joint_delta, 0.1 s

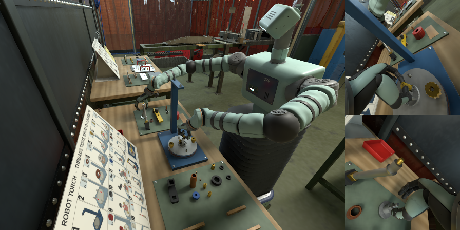R joints 66 60 -59 69 74 -59 56, 667 -361 71, -1 0 -100, 99 -15 -1, 34, tips 12 16 104, 20 62 105, 5 62 105. L joints 91 42 -93 96 80 -39 35, 516 -7 72, 1 1 -100, -51 86 0, 3, tips 16 -27 90, 17 -48 92, 6 -37 53. Torso joints 211. Base. Camera 781 569 624, -28 -79 -55, -95 32 1

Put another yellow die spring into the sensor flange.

R500500500500500500500501t500499500i500500500m500500500 L495497499496494503500497t500493497i500507496m500500500 B500500500
